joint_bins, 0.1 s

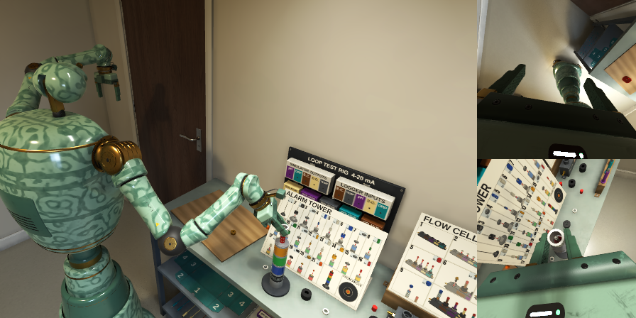R joints -13 40 63 105 54 -110 -116, 210 -763 282, 18 -64 -75, -96 -27 0, 28. L joints 130 37 -111 71 160 -126 76, 518 286 507, 0 0 -100, 0 -100 0, 110. Torso joints 420. Base. Camera -561 -900 943, 82 34 -46, 40 -91 4

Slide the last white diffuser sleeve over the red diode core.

127 126 126 126 125 134 126 55 128 128 128 128 128 128 128 255 128 128 128 128
